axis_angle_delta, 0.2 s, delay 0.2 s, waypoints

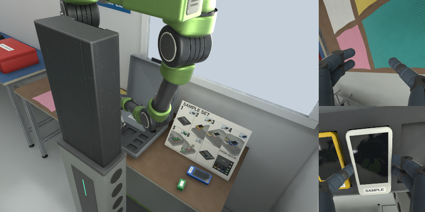R 265 250 64, 0 0 -100, -1 -100 0, 60, tips 0 -38 145, 12 39 146, -12 39 146. L 247 549 185, 29 51 -81, -37 -72 -58, 60, tips 0 39 146, 12 -38 147, -12 -38 147. Base. Camera -472 -476 982, 70 40 -59, 55 -83 9

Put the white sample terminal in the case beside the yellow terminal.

right position: 0.0 0.1 -0.9; rotation: 0.67 -0.13 0.73 0.2; gripper: 4.6; thumb: 0.0 2.4 -0.6; index: 0.0 -2.2 -0.4; middle: 0.0 -2.2 -0.4
left position: 0.0 0.0 0.0; gripper: 6.0; thumb: 0.0 0.0 0.0; index: 0.0 0.0 0.0; middle: 0.0 0.0 0.0
base: 0.0 0.0 0.0
